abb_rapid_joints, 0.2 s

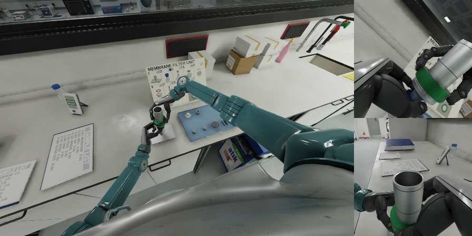R joints 56 18 -54 49 103 -74 -32, 486 -63 159, -53 34 -78, 54 84 1, 62, tips 15 8 124, 22 85 125, 4 85 125. L joints 12 4 -42 67 33 17 68, 480 -55 112, 37 -93 -2, -93 -37 -1, 15, tips 15 -25 125, 16 -67 126, 6 -43 75. Torso joints 503. Base. Camera 92 -25 653, 59 -20 -78, -33 -95 0
T_ROB_R: MoveAbsJ [56.4,17.6,-54.4,48.7,102.5,-73.8,-32.0], vmax, fine, tool0;
T_ROB_R: g_MoveTo 61.8;
T_ROB_R: Set_thumb [15.3,8.0,124.4];
T_ROB_R: Set_index [21.7,84.8,125.1];
T_ROB_R: Set_middle [4.4,84.8,125.0];
T_ROB_L: MoveAbsJ [11.7,3.8,-41.6,67.3,32.5,17.5,67.5], vmax, fine, tool0;
T_ROB_L: g_MoveTo 14.8;
T_ROB_L: Set_thumb [15.5,-25.3,124.6];
T_ROB_L: Set_index [15.6,-66.6,125.8];
T_ROB_L: Set_middle [6.2,-43.5,74.6];
Set_torso [502.7];
Set_base [0.0,0.0,0.0];

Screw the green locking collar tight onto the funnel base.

T_ROB_R: MoveAbsJ [56.4,17.6,-54.4,48.6,102.5,-73.8,-32.1], vmax, fine, tool0;
T_ROB_R: g_MoveTo 46.7;
T_ROB_R: Set_thumb [14.5,23.1,123.4];
T_ROB_R: Set_index [21.2,76.1,124.9];
T_ROB_R: Set_middle [4.4,78.8,124.2];
T_ROB_L: g_MoveTo 8.6;
T_ROB_L: Set_thumb [15.5,-30.3,124.5];
T_ROB_L: Set_index [15.6,-62.7,125.7];
T_ROB_L: Set_middle [6.1,-43.9,74.3];
